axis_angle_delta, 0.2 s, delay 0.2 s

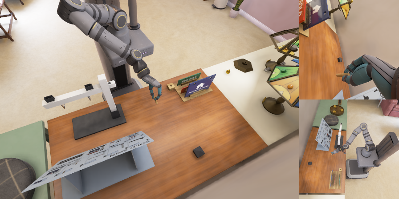R 514 -3 881, 44 -20 -88, 81 50 30, 5, tips 13 31 104, 18 49 105, 4 48 106. Base. Camera 874 -246 1515, -47 28 -84, 48 88 2

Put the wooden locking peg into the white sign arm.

position: -0.7 -7.8 8.2; rotation: -0.34 0.93 -0.16 6.9; gripper: 0.0; thumb: 0.1 0.9 -0.3; index: 0.0 -0.6 -0.2; middle: 0.0 -0.4 -0.2
base: 0.0 0.0 0.0
